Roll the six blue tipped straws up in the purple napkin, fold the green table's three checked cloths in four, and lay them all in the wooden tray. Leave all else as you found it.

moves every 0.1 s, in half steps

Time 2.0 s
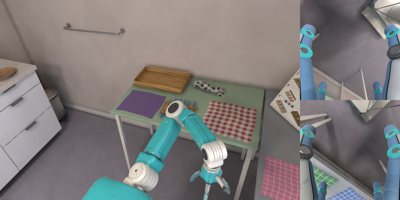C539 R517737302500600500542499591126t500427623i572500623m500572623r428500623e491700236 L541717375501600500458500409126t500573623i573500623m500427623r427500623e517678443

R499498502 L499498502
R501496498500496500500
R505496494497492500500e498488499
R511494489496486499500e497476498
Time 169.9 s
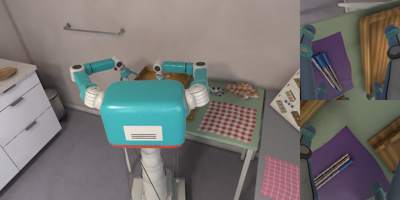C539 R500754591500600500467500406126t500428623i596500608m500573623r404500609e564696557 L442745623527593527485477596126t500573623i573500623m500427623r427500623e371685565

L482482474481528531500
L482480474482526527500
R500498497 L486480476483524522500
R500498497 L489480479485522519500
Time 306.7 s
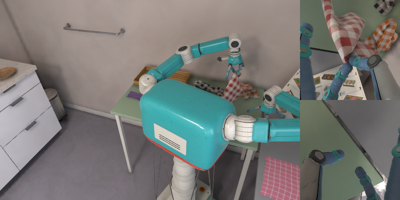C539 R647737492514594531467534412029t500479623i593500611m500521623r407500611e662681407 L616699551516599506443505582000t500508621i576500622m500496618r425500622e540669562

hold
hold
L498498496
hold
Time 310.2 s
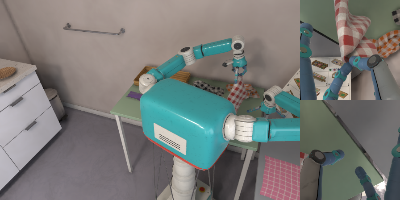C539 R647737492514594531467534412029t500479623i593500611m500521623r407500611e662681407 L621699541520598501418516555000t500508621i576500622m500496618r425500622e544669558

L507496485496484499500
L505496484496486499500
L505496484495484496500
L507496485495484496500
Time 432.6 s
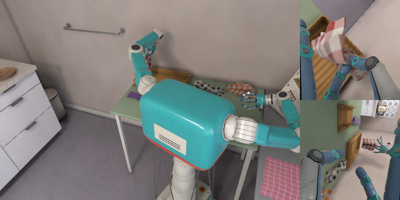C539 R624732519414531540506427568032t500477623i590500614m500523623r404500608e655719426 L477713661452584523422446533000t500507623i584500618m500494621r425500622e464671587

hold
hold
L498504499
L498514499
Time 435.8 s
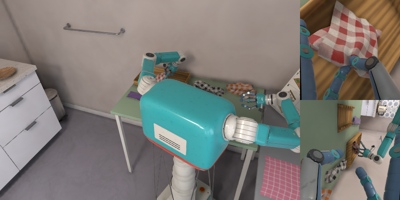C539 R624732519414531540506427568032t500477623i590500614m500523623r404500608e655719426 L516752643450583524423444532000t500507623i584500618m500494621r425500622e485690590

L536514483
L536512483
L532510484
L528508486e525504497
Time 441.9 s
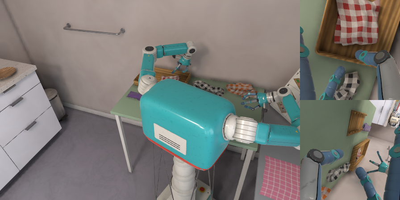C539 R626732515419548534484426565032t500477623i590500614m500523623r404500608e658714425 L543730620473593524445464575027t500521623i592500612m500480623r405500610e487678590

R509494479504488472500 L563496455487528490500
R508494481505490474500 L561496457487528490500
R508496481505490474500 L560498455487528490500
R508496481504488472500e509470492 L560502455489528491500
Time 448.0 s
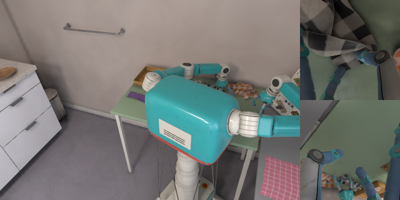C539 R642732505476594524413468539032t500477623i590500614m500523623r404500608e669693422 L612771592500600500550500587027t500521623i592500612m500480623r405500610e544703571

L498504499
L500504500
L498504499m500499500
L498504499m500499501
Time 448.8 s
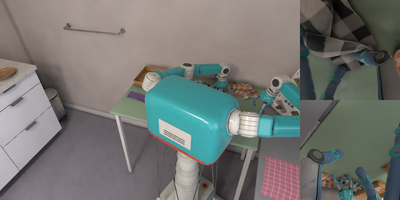C539 R642732505476594524413468539032t500477623i590500614m500523623r404500608e669693422 L612772592500600500550500587025t500520623i592500612m500481623r405500610e544703570

Lt500495500
Lt500494500m500505500
Lt500495500m500505500
Lt500495500m500504500
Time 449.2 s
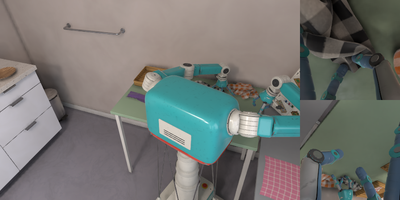C539 R642732505476594524413468539032t500477623i590500614m500523623r404500608e669693422 L612772592501600500550499587012t500512623i592500612m500486623r405500610e544703570

Lt500495500m500504500
Lt500495500m500504500
Lt500496500
Lt500496501m500504501
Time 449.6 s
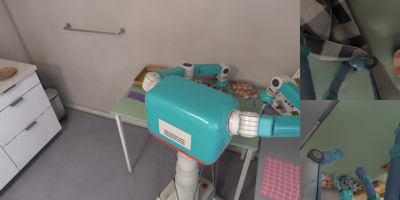C539 R642732505476594524413468539032t500477623i590500614m500523623r404500608e669693422 L612772592501600500550499587001t500506623i592500612m500491622r405500610e544703570

Lt500496501
Lt500501500m500505500
Lt500492496m500510495r499500499
L497506498t500479485i502500499m500528479r501500501
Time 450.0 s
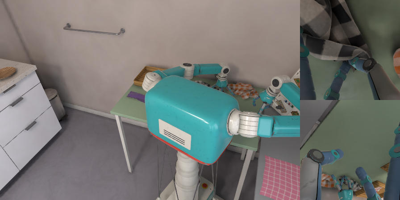C539 R642732505476594524413468539032t500477623i590500614m500523623r404500608e669693422 L612771592501600500550499587000t500506624i592500612m500493624r405500610e544703571

Lt500468474i499500501m500538461r504500503
L497504498t500466468i496500503m500541453r506500505
Lt500466469i494500504m500541454r506500504
Li494500504m500540456r505500504
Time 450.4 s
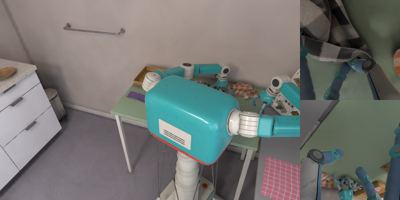C539 R642732505476594524413468539032t500477623i590500614m500523623r404500608e669693422 L612772592500600500550499587000t500504623i589500614m500494622r411500614e544703571

Lt500468470i494500504r506500504
L500504497i494500504r506500504
Li494500503r503500502
L498506499i495500503r503500502
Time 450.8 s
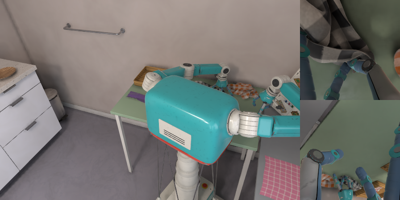C539 R642732505476594524413468539032t500477623i590500614m500523623r404500608e669693422 L612772592500600500550500587000t500503623i583500618m500494622r416500618e544703570

L498504499i496500502
Li496500502
Lt500470472i497500501r500500499
Li497500501m500540455r499500499
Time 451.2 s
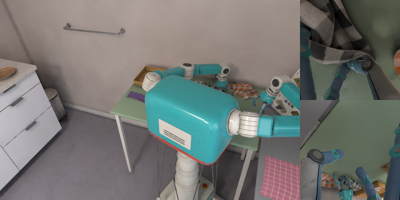C539 R642732505476594524413468539032t500477623i590500614m500523623r404500608e669693422 L612772592500600500550500587000t500502622i578500621m500494623r419500620e544703571

Li497500501r501500500
Lr504500502
hold
Lr504500502
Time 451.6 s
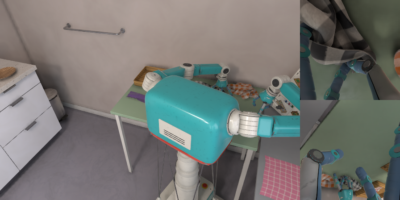C539 R642732505476594524413468539032t500477623i590500614m500523623r404500608e669693422 L612772592500600500550500587000t500502622i576500621m500494623r421500620e544703570

Lr503500501
L498496499
L498492499r502500501
L498486496
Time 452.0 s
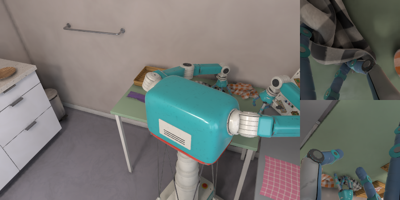C539 R642732505476594524413468539032t500477623i590500614m500523623r404500608e669693422 L612771592500600500550500587000t500502622i576500622m500494623r424500622e544703571

L495474494
L494462495
L494454495
L493448492
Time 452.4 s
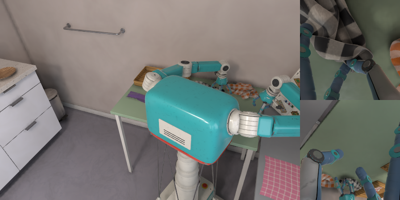C539 R642732505476594524413468539032t500477623i590500614m500523623r404500608e669693422 L611764591500600500550499587000t500502622i575500622m500494623r425500622e541700575

L490446490499498502500
L490448490
L492448491500498500500
L490448490500498500500
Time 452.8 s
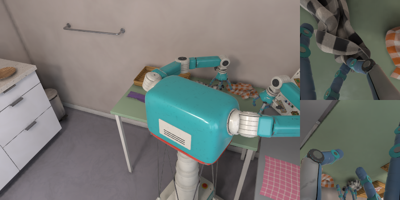C539 R642732505476594524413468539032t500477623i590500614m500523623r404500608e669693422 L609753590500600500549500587000t500502622i575500622m500494623r425500622e538695579

L491448488500498500500
L490448490499496502500
L492452491
L493458492500498500500e492476507
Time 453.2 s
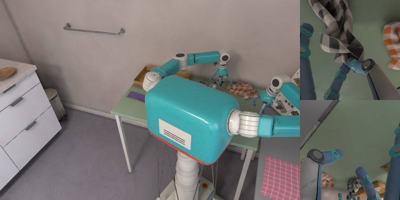C539 R642732505476594524413468539032t500477623i590500614m500523623r404500608e669693422 L608744588500600500547500588000t500502622i575500622m500494623r425500622e536690581

L493466492500498500500e492476507
L495474494e495486504
L497484498
hold
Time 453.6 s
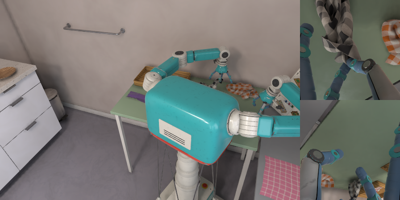C539 R642732505476594524413468539032t500477623i590500614m500523623r404500608e669693422 L607738587500600500546500589000t500502622i575500622m500494623r425500622e535686582

hold
hold
hold
hold
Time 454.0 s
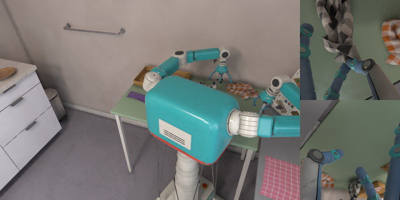C539 R642732505476594524413468539032t500477623i590500614m500523623r404500608e669693422 L607737587500600500546500589000t500502622i575500622m500494623r425500622e535686582

L498486493500498500500
L497470490500494500500
L495454486500492500500
L495444484500492500500
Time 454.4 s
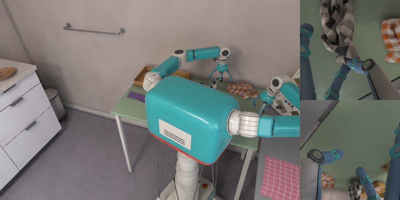C539 R642732505476594524413468539032t500477623i590500614m500523623r404500608e669693422 L607732585500600500543501590000t500502622i575500622m500494623r425500622e534684583

L495434481500490500500
L494430478500488500500
L494428478500488500500
L494426478500490500500
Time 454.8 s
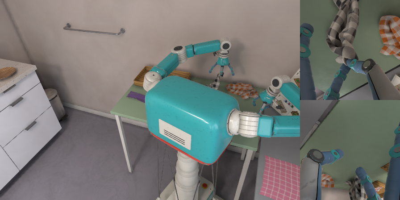C539 R642732505476594524413468539032t500477623i590500614m500523623r404500608e669693422 L606720581500600500536500593000t500502622i575500622m500494623r425500622e534677582

L494426478500490500500
L493426477500488500500e502452491
L494428475500486500500e499442489
L494428472500486500500e498444486
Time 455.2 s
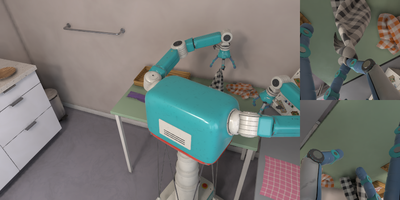C539 R642732505476594524413468539032t500477623i590500614m500523623r404500608e669693422 L605704577500600500528500596000t500502622i575500622m500494623r425500622e534667580

L495430471500486500500e499442482
L495432471500486500500e500444480
L493428469500486500500e498442476
L492428468500486500500e498442473
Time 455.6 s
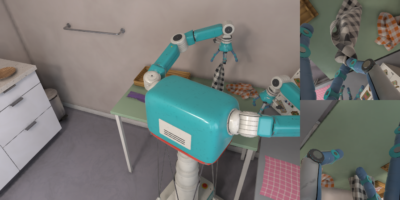C539 R642732505476594524413468539032t500477623i590500614m500523623r404500608e669693422 L604689571500600500518500598000t500502622i575500622m500494623r425500622e534654576

L492432468500484500500e499444472
L493432469500484500500e500450470
L494436472500486500500e505462471
L495444474500488500500e502466471
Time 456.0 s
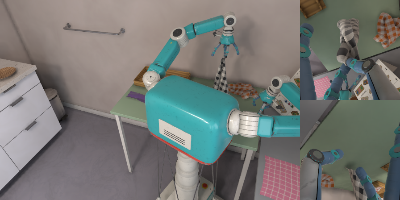C539 R642732505476594524413468539032t500477623i590500614m500523623r404500608e669693422 L602674564500600500506500600000t500502622i575500622m500494623r425500622e534643570

L496456479500492500500e501466473
L497468485500494500500e500476480
L497482490
L498492496
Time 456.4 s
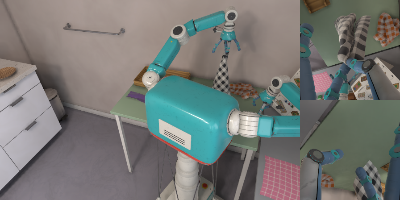C539 R642732505476594524413468539032t500477623i590500614m500523623r404500608e669693422 L601666560500600500500500600000t500502622i575500622m500494623r425500622e533638565

hold
hold
hold
hold
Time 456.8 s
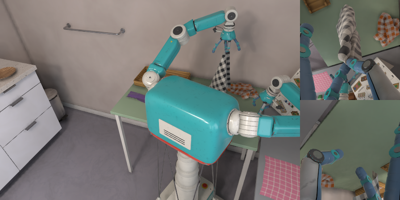C539 R642732505476594524413468539032t500477623i590500614m500523623r404500608e669693422 L601666560500600500500500600000t500502622i575500622m500494623r425500622e533638565

hold
hold
hold
hold
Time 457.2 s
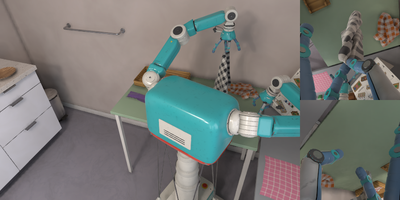C539 R642732505476594524413468539032t500477623i590500614m500523623r404500608e669693422 L601666560500600500500500600000t500502622i575500622m500494623r425500622e534638565

hold
hold
hold
hold
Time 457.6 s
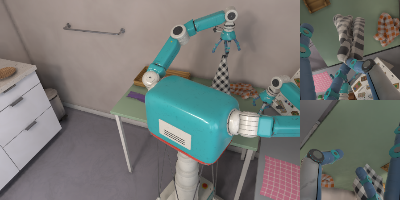C539 R642732505476594524413468539032t500477623i590500614m500523623r404500608e669693422 L601666560500600500500500600000t500502622i575500622m500494623r425500622e534638565

hold
hold
hold
hold
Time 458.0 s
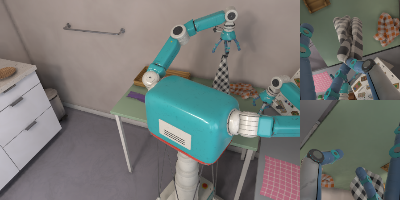C539 R642732505476594524413468539032t500477623i590500614m500523623r404500608e669693422 L601666560500600500500500600000t500502622i575500622m500494623r425500622e533638565

hold
hold
hold
hold
